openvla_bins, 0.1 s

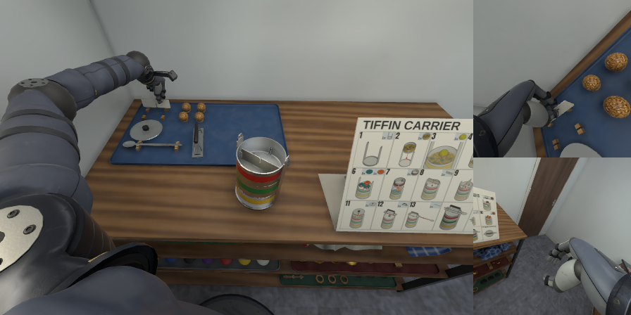R 556 306 23, 18 40 90, 85 -52 6, 26, tips 15 26 124, 24 67 125, 6 67 125, -10 40 66, -21 39 59. L -317 -239 842, -18 64 75, -7 75 -66, 0, tips 15 -41 124, 24 -52 126, 6 -52 125, -10 -42 56, -22 -42 51. Head 30 49. Camera 543, 0 -66 -75

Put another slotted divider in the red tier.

128 128 128 128 128 128 69 128 128 128 128 128 128 128 128 128 128 128 128 128 128 128 137 131 119 128 137 136 0 128 128 128 128 128 128 128 128 128 128 128 128 128 128 128 128 128
